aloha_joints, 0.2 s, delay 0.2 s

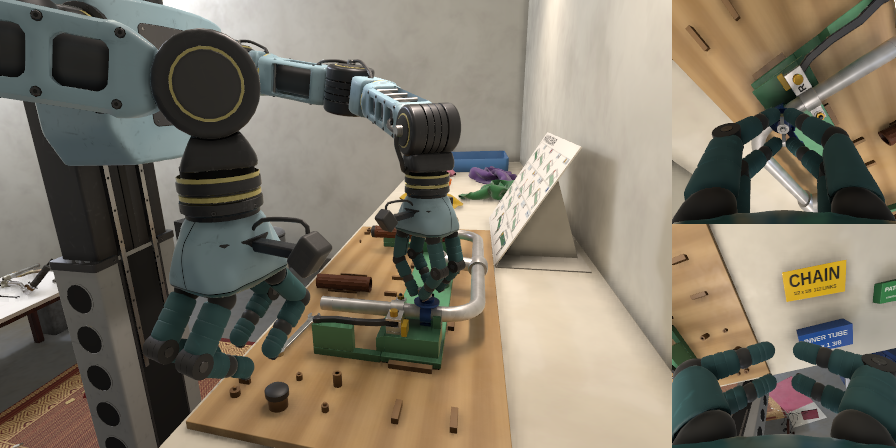R joints 104 83 -117 117 -95 77 -40, 391 -375 163, -1 0 -100, -27 -96 0, 15, tips 19 -15 109, 19 16 109, -19 15 109, -19 -15 109. L joints 78 -4 -97 55 -96 78 -155, 509 -65 112, -1 -1 -100, -82 58 0, 2, tips 19 7 131, 19 -12 132, -19 -9 131, -19 10 131. Torso joints 749. Base. Camera 564 -635 364, -30 92 -26, 95 30 -6
[1.361, -0.062, -1.686, 0.964, -1.677, 1.357, -2.710, 0.02, 0.019, 0.007, 0.131, 0.019, -0.012, 0.132, -0.019, -0.009, 0.131, -0.019, 0.010, 0.131, 1.808, 1.457, -2.048, 2.045, -1.665, 1.352, -0.702, 0.13, 0.019, -0.015, 0.109, 0.019, 0.016, 0.109, -0.019, 0.015, 0.109, -0.019, -0.015, 0.109, 0.749, 0.000, 0.000, 0.000]

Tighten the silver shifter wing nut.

[1.357, -0.064, -1.683, 0.964, -1.682, 1.359, -2.484, 0.26, 0.019, 0.022, 0.131, 0.019, -0.022, 0.131, -0.019, -0.022, 0.131, -0.019, 0.022, 0.131, 1.808, 1.457, -2.048, 2.045, -1.665, 1.352, -0.703, 0.14, 0.019, -0.016, 0.109, 0.019, 0.016, 0.109, -0.019, 0.014, 0.108, -0.019, -0.016, 0.109, 0.749, 0.000, 0.000, 0.000]
